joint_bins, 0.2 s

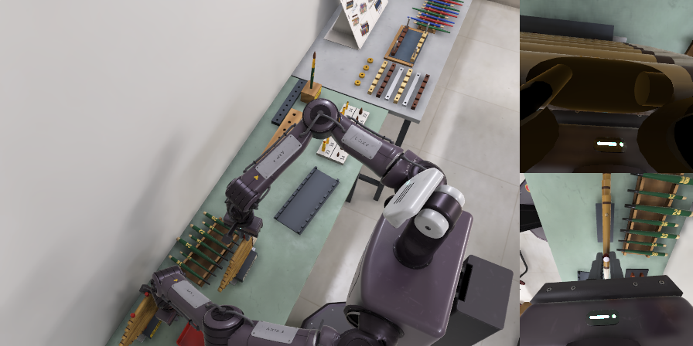R joints 101 14 -116 88 -67 11 70, 496 -46 959, 0 0 -100, 100 5 0, 11. L joints 77 14 -125 39 -55 20 123, 610 232 795, 0 0 -100, -3 -100 0, 25. Torso joints 800. Base. Camera 167 442 2220, 26 -48 -84, -90 -44 -3

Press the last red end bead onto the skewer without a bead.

128 128 128 128 128 128 128 0 128 127 127 126 128 129 127 1 128 128 128 128
